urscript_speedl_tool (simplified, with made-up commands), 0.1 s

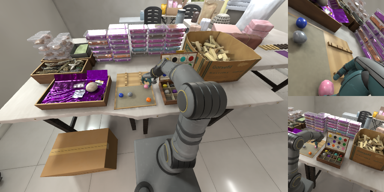R 17 482 491, 0 100 0, -80 0 61, 23, tips 13 15 104, 13 64 105, 5 37 62. Base. Camera 525, 0 78 63, 100 0 0

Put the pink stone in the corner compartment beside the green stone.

speedl(in_tool([0.003, 0.001, 0.032, 0.00, 0.00, 0.00]), a=5)
rq_move(203)
set_thumb([0.000, 0.010, 0.000])
set_index([0.000, 0.000, 0.000])
set_middle([0.000, 0.000, 0.000])
set_base([0.000, 0.000, 0.00])
